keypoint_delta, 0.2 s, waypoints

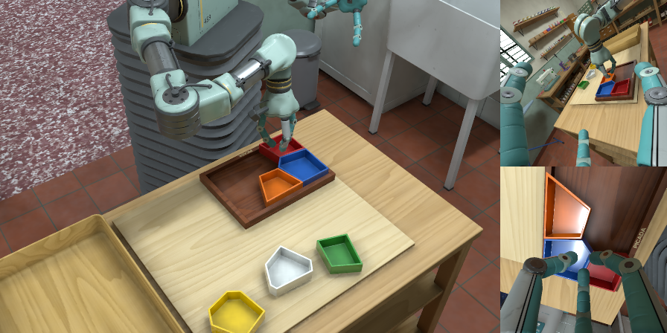R 72 922 1049, 4 98 -18, -30 18 94, 20, tips 0 -18 147, 15 9 146, -15 9 146. L 240 743 1347, -37 7 -93, -92 12 37, 142, tips 0 82 147, 71 -41 147, -71 -41 147. Base. Camera 1038, 0 69 72, 100 0 0

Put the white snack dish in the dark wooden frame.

R491507413519491481542497493t500500500i500500500m500500500 L500500500 B500500500
